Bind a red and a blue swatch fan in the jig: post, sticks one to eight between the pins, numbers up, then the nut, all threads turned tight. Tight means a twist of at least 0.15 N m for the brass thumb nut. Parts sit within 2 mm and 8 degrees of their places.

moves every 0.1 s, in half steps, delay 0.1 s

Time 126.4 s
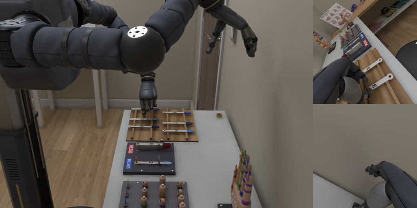C526 R554566475500600500600500494096t515488623i521606624m504606625r487607622l472604602e493546409 L489662556500600491501509600006t515469624i515438626m507457574r490460566l478461560e444573630

L502530500
L502522500502502500500
L500510500
L500502498500500500500
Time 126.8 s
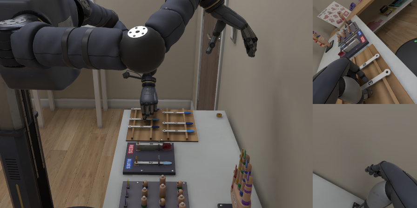C526 R554566475500600500600500494096t515488623i521606624m504606625r487607622l472604602e493546409 L489668556500600492501508600006t515469624i515438626m507457574r490460566l478461560e445577628

hold
Lt500496500i501506500
Lt500495500
Lt500495500i501507500
Lt500499500i500503499
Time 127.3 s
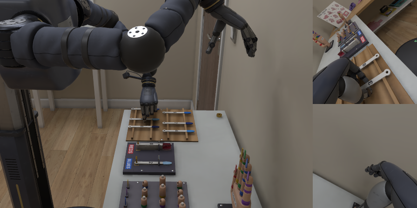C526 R554566475500600500600500494096t515488623i521606624m504606625r487607622l472604602e493546409 L489668556500600492501508600002t515467625i516442626m507457574r490460566l478461560e446577628

L498498500t500498499i500504498m500500499r500500499l501500499
L500490500m500500498l501500498
L500480500r500500498
L500456498
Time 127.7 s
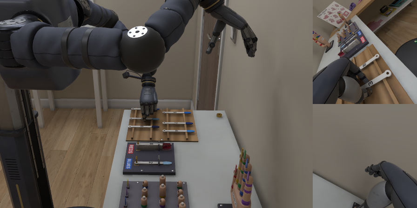C526 R554566475500600500600500494096t515488623i521606624m504606625r487607622l472604602e493546409 L489667556500600492501508600002t515467625i516443625m507456573r490460565l479461559e445576628

L501436492
L506442459
L510462424e533514486
L512482404500500498500e550532475
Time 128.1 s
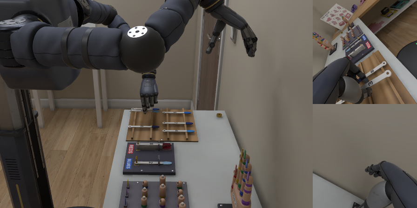C526 R554566475500600500600500494096t515488623i521606624m504606625r487607622l472604602e493546409 L490656552500600492501508600002t515467625i516443625m507456572r490460564l479461558e445572630

L513494400
L511500398
L511500398
L513500398
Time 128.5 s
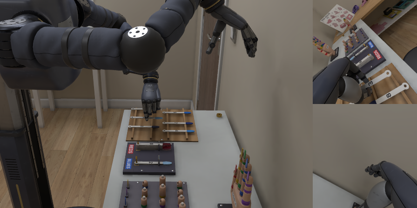C526 R554566475500600500600500494096t515488623i521606624m504606625r487607622l472604602e493546409 L492654530501600492501508600002t515467625i516443625m507456572r490460564l479461558e457581622

L513500398500500498500
L513498398
L513498398
L511500398
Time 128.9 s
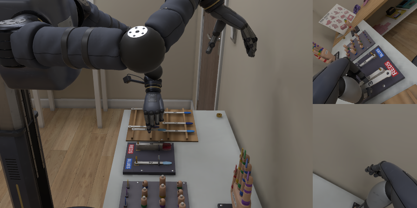C526 R554566475500600500600500494096t515488623i521606624m504606625r487607622l472604602e493546409 L495654508502600492502508600002t515467625i516443625m507456572r490460564l479461558e469593608

L511502400500500498500
L512504406
L509508419
L506520447498500498500
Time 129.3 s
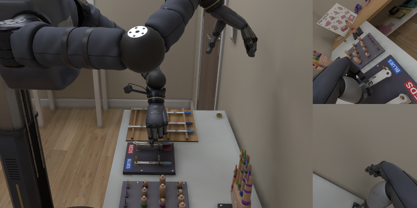C526 R554566475500600500600500494096t515488623i521606624m504606625r487607622l472604602e493546409 L498654486502600492502508600002t515467625i516443625m507456572r490460564l479461558e478602590

L503528475
L499520492500500498500
hold
hold
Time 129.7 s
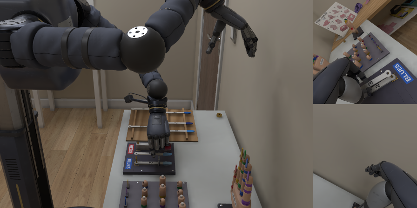C526 R554566475500600500600500494096t515488623i521606624m504606625r487607622l472604602e493546409 L499659478503600492502508600002t515467625i516443625m507456572r490460564l479461558e480605582

hold
L500502498498494500500
L500504498498490500500
L500506500
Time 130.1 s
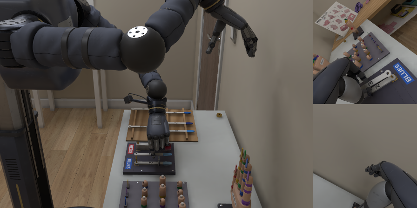C526 R554566475500600500600500494096t515488623i521606624m504606625r487607622l472604602e493546409 L499659478503600491500509600002t515467625i516443625m507456572r490460564l479461558e479606582

L500506500
L500506500
L500504498
L500504498e506496497
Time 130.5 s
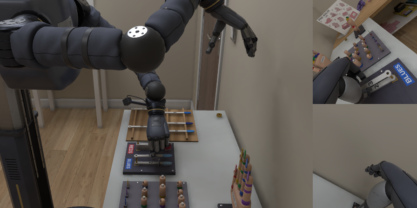C526 R554566475500600500600500494096t515488623i521606624m504606625r487607622l472604602e493546409 L499660478503600491497509600002t515467625i516443625m507456572r490460564l479461558e478607582

L500502498
L502500500
L504500502
L502500504
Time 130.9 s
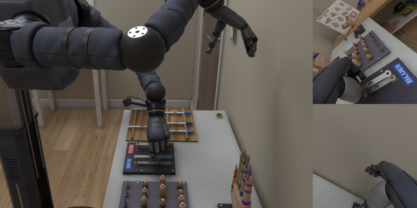C526 R554566475500600500600500494096t515488623i521606624m504606625r487607622l472604602e493546409 L499661477503600491497509600002t515467625i516443625m507456572r490460564l479461558e479606582

L496502504
L494502501
L496502498
L500500496
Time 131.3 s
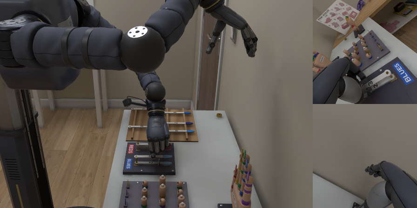C526 R554566475500600500600500494096t515488623i521606624m504606625r487607622l472604602e493546409 L499661478504600491497509600002t515467625i516443625m507456572r490460564l479461558e478606582

L502502496
L502504500
L500504502
L502506502500500504500
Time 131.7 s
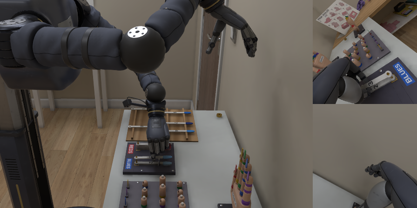C526 R554566475500600500600500494096t515488623i521606624m504606625r487607622l472604602e493546409 L499662477503600491497509600002t515467625i516443625m507456572r490460564l479461558e479606582

L504510502501500508500
hold
hold
hold
